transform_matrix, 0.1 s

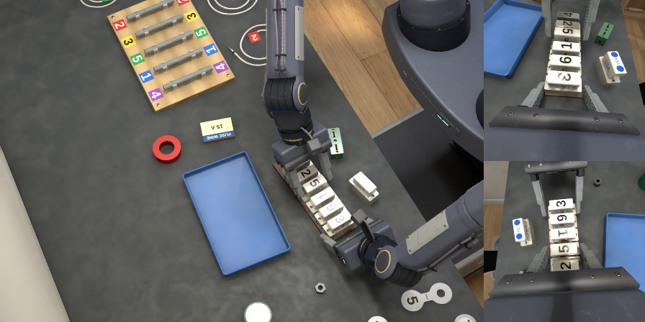R 494 37 59, -1 50 -86, 100 2 0, 61. L 490 146 19, 1 -72 -70, -100 -1 0, 75. Camera 948 614 1575, -21 -41 -89, -86 51 -3
right matrix: -0.017 1.000 -0.008 0.494 0.864 0.019 0.503 0.037 0.503 0.001 -0.864 0.059; gripper: 0.061
left matrix: 0.008 -1.000 0.010 0.490 -0.695 -0.013 -0.719 0.146 0.719 -0.001 -0.695 0.019; gripper: 0.075

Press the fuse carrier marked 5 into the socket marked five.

right matrix: -0.017 1.000 -0.007 0.494 0.864 0.018 0.503 0.040 0.503 0.002 -0.864 0.068
left matrix: 0.008 -1.000 0.008 0.489 -0.696 -0.011 -0.718 0.146 0.718 0.000 -0.696 0.019; gripper: 0.065
